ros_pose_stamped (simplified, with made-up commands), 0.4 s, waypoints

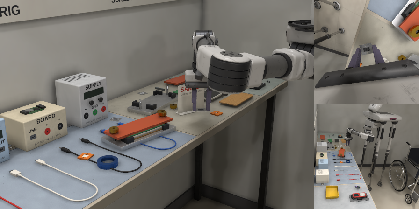R 556 -41 67, 0 0 -100, 96 28 0, 34. Base. Camera 349 1233 524, 26 -91 -33, -96 -27 -1
pose: {position: {x: 0.5557, y: -0.0406, z: 0.0666}, orientation: {x: 0.602, y: 0.799, z: 0.001, w: 0.002}}
gripper: {position: 0.0338}
base: {forward: 0.0000, left: 0.0000, turn_left: 0.000}

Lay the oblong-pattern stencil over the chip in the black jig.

pose: {position: {x: 0.5126, y: -0.1910, z: 0.0875}, orientation: {x: 0.674, y: 0.739, z: 0.000, w: 0.001}}
gripper: {position: 0.0326}
base: {forward: 0.0001, left: 0.0001, turn_left: 0.000}
